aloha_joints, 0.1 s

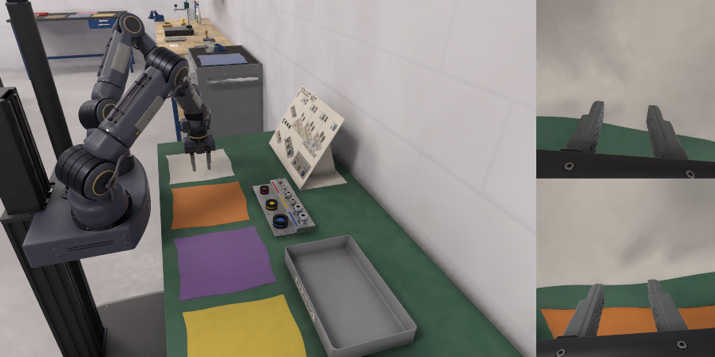R joints -42 66 8 84 -29 49 -19, 372 168 914, -1 -1 -100, 100 -3 -1, 44. L joints 42 30 21 114 -48 40 -72, 382 362 916, 0 0 -100, -100 -6 0, 43. Torso joints 593. Base. Camera 262 -1088 1596, 25 82 -51, 96 -29 0
[0.741, 0.523, 0.375, 1.982, -0.842, 0.696, -1.265, 0.39, -0.737, 1.154, 0.148, 1.470, -0.499, 0.859, -0.332, 0.40, 0.593, 0.000, 0.000, 0.000]

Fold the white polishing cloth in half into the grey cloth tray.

[0.785, 0.550, 0.355, 1.981, -0.885, 0.649, -1.337, 0.39, -0.754, 1.211, 0.147, 1.419, -0.507, 0.847, -0.333, 0.40, 0.593, 0.000, 0.000, 0.000]
